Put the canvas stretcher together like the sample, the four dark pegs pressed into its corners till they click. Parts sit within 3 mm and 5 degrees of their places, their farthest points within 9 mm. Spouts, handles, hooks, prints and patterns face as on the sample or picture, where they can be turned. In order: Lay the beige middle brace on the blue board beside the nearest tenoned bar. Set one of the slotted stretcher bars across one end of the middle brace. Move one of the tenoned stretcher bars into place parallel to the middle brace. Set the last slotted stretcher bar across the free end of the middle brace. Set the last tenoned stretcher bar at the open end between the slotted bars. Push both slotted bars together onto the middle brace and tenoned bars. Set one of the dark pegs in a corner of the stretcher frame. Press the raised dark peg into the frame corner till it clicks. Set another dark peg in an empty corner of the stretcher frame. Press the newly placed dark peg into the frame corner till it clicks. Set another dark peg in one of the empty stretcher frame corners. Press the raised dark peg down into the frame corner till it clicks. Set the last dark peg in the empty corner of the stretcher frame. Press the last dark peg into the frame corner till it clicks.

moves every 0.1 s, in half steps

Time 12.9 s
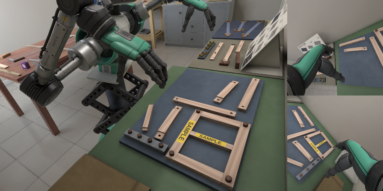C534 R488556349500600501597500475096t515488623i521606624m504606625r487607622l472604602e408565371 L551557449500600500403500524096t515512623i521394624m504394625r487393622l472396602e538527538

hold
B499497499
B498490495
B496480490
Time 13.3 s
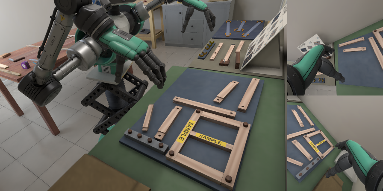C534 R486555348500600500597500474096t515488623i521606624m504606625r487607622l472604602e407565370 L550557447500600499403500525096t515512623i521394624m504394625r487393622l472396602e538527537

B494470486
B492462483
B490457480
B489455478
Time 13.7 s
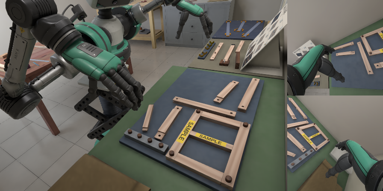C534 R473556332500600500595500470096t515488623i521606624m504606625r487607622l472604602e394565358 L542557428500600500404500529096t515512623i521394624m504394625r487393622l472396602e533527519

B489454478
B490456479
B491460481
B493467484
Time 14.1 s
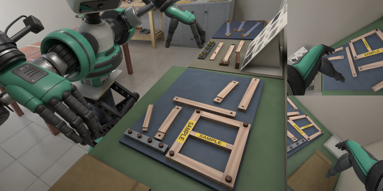C534 R452556312500600501593500464096t515488623i521606624m504606625r487607622l472604602e377565345 L527557403500600500407500536096t515512623i521394624m504394625r487393622l472396602e525527496

B495475488
R503496506 B497484492
hold
hold
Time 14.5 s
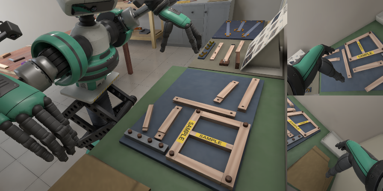C534 R446556306501600501592500462096t515488623i521606624m504606625r487607622l472604602e370565339 L523557396500600500407500537096t515512623i521394624m504394625r487393622l472396602e522527487

hold
hold
hold
hold
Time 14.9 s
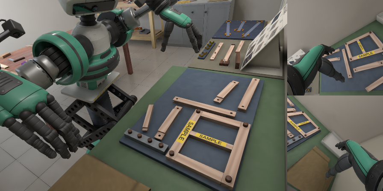C534 R447556307500600500592500462096t515488623i521606624m504606625r487607622l472604602e370565340 L523557397500600500407500537096t515512623i521394624m504394625r487393622l472396602e522527488

hold
hold
hold
hold
Li501500500r500513502l500503502
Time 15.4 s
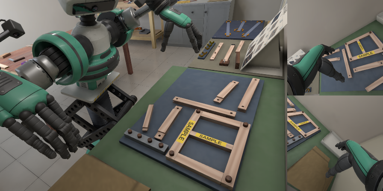C534 R447556307500600500592500462096t515488623i521606624m504606625r487607622l472604602e370565340 L523557397500600500407500537096t515512623i521394624m504394625r487393622l472396602e522527487

Li502500500m501500500r500540494l502524507
Lm502500500r502561468l506556494
Li502500500r503552450l507562465
Lr502526453l505540454
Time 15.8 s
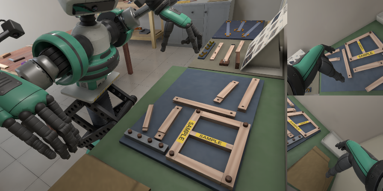C534 R447556307500600500592500462096t515488623i521606624m504606625r487607622l472604602e370565340 L523557397500600500407500537096t515512623i523394624m506394625r489454594l477451597e522527487

Lr501506474l502511463
Ll500499487
Lr500499497l501500497
Lr500500498l501500498
Ri501500500r500487501l500497502
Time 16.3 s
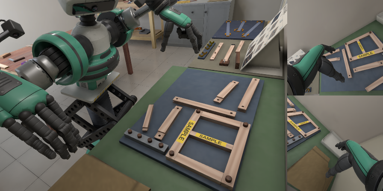C534 R447556307500600500592500462096t515488623i521606624m504606625r487607622l472604602e370565340 L523557397500600500407500537096t515512623i524395624m506394625r490460567l479462562e522527487

Ri502500500m501500500r500460494l502476507 Lr500500499
Rm502500500r502439468l506444494 Ll500499499
Ri502500500m502500500r503448451l507438465
Rr502474452l505461454
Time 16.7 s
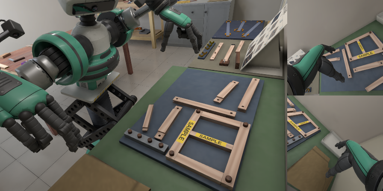C534 R447556307500600500592500462096t515488623i523605624m506606625r489545594l477549597e370565340 L523557397500600500407500537096t515512623i524395624m506394625r490460566l479461560e522527487

Rr501495473l502489463
Rl500500487
Rr500500498l501500497 Lt500499500i500503501m500501500
Rr500500499l501500498 L494508499t500494501i500510501m500507500
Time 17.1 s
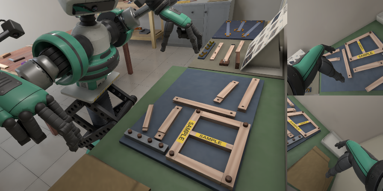C534 R447556307500600500592500462096t515488623i524605624m506606625r490540567l479538562e370565340 L523557397500600500407500537096t515512623i524395624m506394625r490460566l479461560e522527487

Rl501500498 L485522498500498500500t500488501i500515501m500512500
L476536497500496500500t500486501i500512500m500512500
Rl500501499 L470544496500496500500t500488500i500510500m500512500
L466548494500496500500t500489500i500511500m500512500
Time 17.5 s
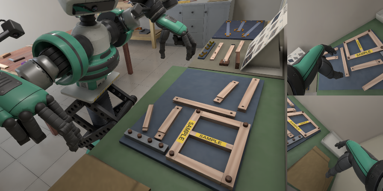C534 R447556307500600500592500462096t515488623i524605624m506606625r490540566l479538560e370565340 L519563396500600500407500536073t515497624i524411625m506407625r490460566l479461560e523529486

L466548494500496500500t500487500i500512500m500512500
L466548494502496501500t500487500i500511500m500512500
L468548495502496501500t500489500i500512500m500512500
L466548494500496500500t500490500i500505500m500511500e498510480
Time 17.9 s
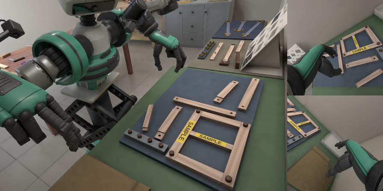C534 R447556307500600500592500462096t515488623i524605624m506606625r490540566l479539560e370565340 L512573395500600500406500533044t515483624i524425626m506423625r490460566l479461560e523532481

L466548494500496500500t500497500i500505500m500505500e498510480
L465548496500496500500t500498500m500504500e495512474
L468550495500494500500m500501500e496516475
L466546494t500492499i499505499m500505499r500500499l500500499
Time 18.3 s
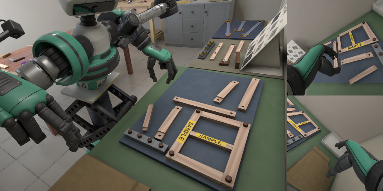C534 R447556307500600500592500462096t515488623i524605624m506606625r490540566l479539560e370565340 L505584393500600500404500529034t515479624i524430626m506429625r490460566l479461560e522534476

L466550494501496503500t500497500i500500499m501501500r500500501l501500500
L466548494501496503500t500499500i500499500m501500500r500500501l501500500
L468548495500494500500r500500501l500500501
L468548495t500501500m500499500
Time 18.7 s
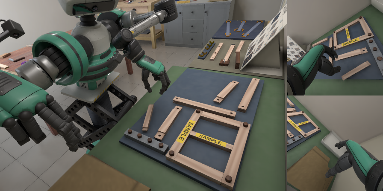C534 R447556307500600500592500462096t515488623i524605624m506606625r490540566l479539560e370565340 L498594392499600500404499526031t515476624i524430625m507430625r490460566l479461560e521539470

L466548494500496500500
L468548495500496500500
L468550495500496500500l500500499
L473552495500496500500e492544474
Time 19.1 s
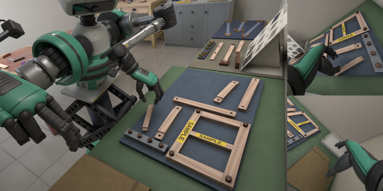C534 R447556307500600500592500462096t515488623i524605624m506606625r490540566l479539560e370565340 L492604391500600500403500524031t515476624i524430625m507430625r490460566l478461560e518544464

L476552497499496502500e493560480
L483548497499496502500e497564489
L489542498e495558492
L496530500e498542496
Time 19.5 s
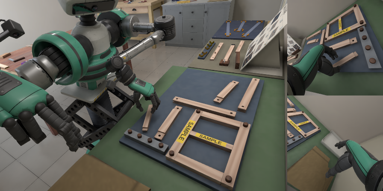C534 R447556307500600500592500462096t515488623i524605624m506606625r490540566l479539560e370565340 L488615390499600500402499521031t515476624i524430625m507430625r490460566l478461559e517556461

Le500518500
hold
hold
L503508499501500498500e498510499
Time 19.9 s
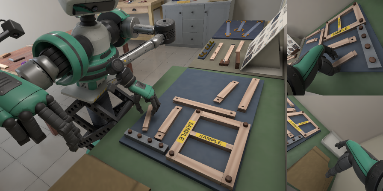C534 R447556307500600500592500462096t515488623i524605624m506606625r490540566l479539560e370565340 L488616390499600500402499521031t515476624i524430625m507430625r490460566l478461559e517559461

L504518498e497522501
L503526499e497528501
L500524500e498528503
L500516500e499520502
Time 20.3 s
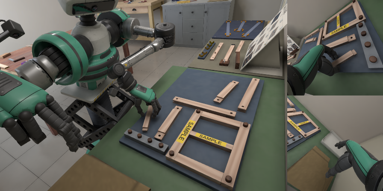C534 R447556307500600500592500462096t515488623i524605624m506606625r490540566l479539560e370565340 L488621390500600501402500521031t515476624i524430625m507430625r490460566l478461559e517564461

hold
hold
hold
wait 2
Rt500505501i500492501m500494500 Lt500496500i500505500m500505500
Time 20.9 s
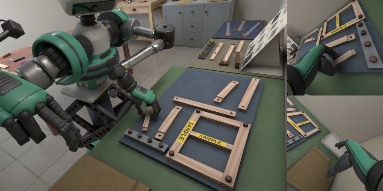C534 R447556307500600500592500462096t515488623i524605624m506606625r490540566l479539560e370565340 L488621390500600501402500521031t515476624i524430625m507430625r490460566l478461559e517565461

Rt500511501i500486501m500489500
Rt500511501i500486501m500488500 Lt500496500i500506500m500505500
Rt500513500i500489500m500488500 Lt500496500i500506500m500505500
Rt500512500i500489500m500488500 Lt500496500i500506500m500505500
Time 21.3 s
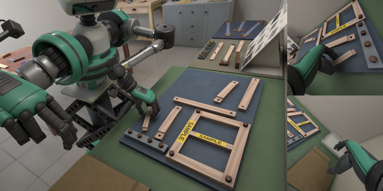C534 R447556307500600500592500462073t515502624i524588626m506592625r490540566l479539560e370565340 L488621390500600501402500521019t515471624i524437626m507437625r490460566l478461559e517565461

Rt500513500i500489500m500488500 Li500506500m500505500
Rt500513500i500489500m500488500 Lt499500500i500502500m500501500
Rt500511500i500495500m500489500 Lt501490497i499505498m499504498r500500498l501500499
Rt500503500i500495500m500495500 Lt502478493i498510496m499509496r500500497l501500497
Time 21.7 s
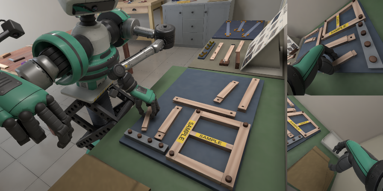C534 R447556307500600500592500462045t515517624i524577626m506577625r490540566l479539560e370565340 L488621390500600501402500521016t515471624i524439626m506439625r490460566l479461559e517565461

Rt500502500m500496500 Lt503471489i498514495m499512494
Rt500501500 Lr500500497
Rt500510499i499495499m500494499r500500498l500500498 Li497515494m500513494r500500497l501499498
R506502506500498500500t500501500i500499500m500499500r501500500l500500499 L499490502l501499498
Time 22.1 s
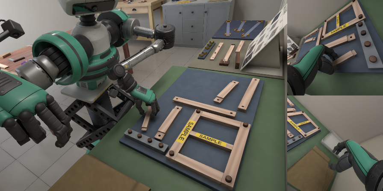C534 R447556307500600500592500462036t515521624i523572625m506573625r490540565l479539559e370565340 L488621390500600501402500521014t515469624i524440626m507439625r490460562l479460556e517565461

R516508516500494500500t499500500i500501500m500501500r500500501l500500501 L499476502r500500497l501499498
R532518533500488500500t500497500r500500501l500500501 L510458506r500500497l500500498
R548528552500480500500 L529442517e520452526
R562536564500474500500 L554446530500502500500m498513494r500499497l500500498e532438549
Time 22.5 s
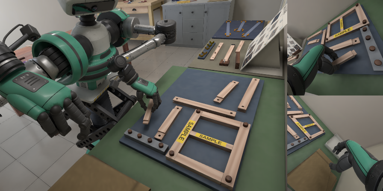C534 R455560315500600500596500472040t515519624i524575626m506575625r490540566l478539560e371565339 L492612392500600500402500521014t515469624i523440625m507439625r490460559l479460553e519560463

R569542571500470500500 L579468544e540456574
R572544575500470500500 L591490554500502500500e539482591
R574542576500470500500 L596498557r500499499l500499499e534490596
R574542576503470499500 L597498555e527490600
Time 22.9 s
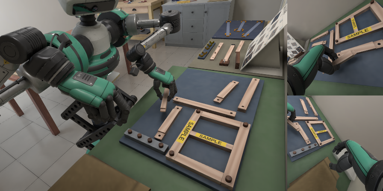C534 R470569330499600500600501493041t515519624i524575626m506575625r490540566l478539560e374563337 L511610403500600500403500522014t515469624i523440625m506440625r490459557l479459552e526554481

R572544575503468499500 L597498555501502498500e519494597
R572544575501468498500 L596498554t503473489r499499499l500499499e511496595
R572542575501470498500 L596500554500502500500e505506594
R572542575501470498500 L596500554
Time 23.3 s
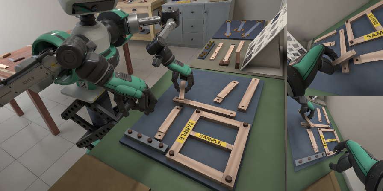C534 R484578346499600501599501516041t515519624i524575626m506575625r490540566l478539560e382558332 L531610414500600500403500524014t515469624i523440625m506439625r490458556l478458551e529553501

R573544573500470500500 L595500556
R573544573498468499500 L596498554500502500500
R573544573499468497500 L597500555
R575544574501470498500e588452485 L596504554e490504536
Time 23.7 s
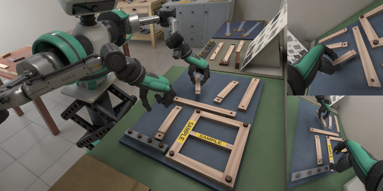C534 R500587361499600500593501538041t515519624i524575626m506575625r490540566l478539560e397551327 L551610426499600501403499525014t515469624i523440625m506439625r490458556l478458551e527554517

R575542574501470498500 L594512553499502497500e487502550
R574540571499470497500 L578528546e488508540
R573542573501470498500e609454508 L551546532e491516523
R573544573501470498500e613458518 L523554516500500500500
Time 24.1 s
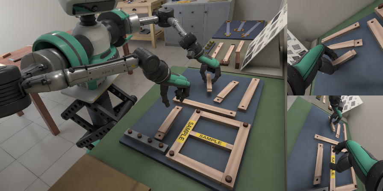C534 R515596377499600500582501557041t515519624i524575626m506575625r490540566l478539560e418540326 L565617435500600501403500526014t515469624i523440625m506439625r490458556l478458551e525556524

R574542571499470497500e615462529 L507540504
R573544573499470497500e619484535 L500524500
R575542574501468498500
R571544572501470498500
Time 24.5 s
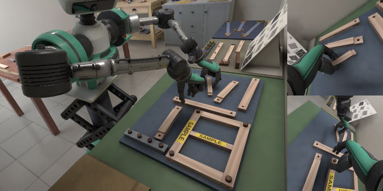C534 R530605392499600500568501574041t515519624i524575626m506575625r490540566l478539560e442536333 L565621435500600501403500526014t515469624i523440625m506439625r490458556l478458551e525558524

R565552564501472498500
R549552547499478497500 L500500500
R527546525499488497500
R509530508
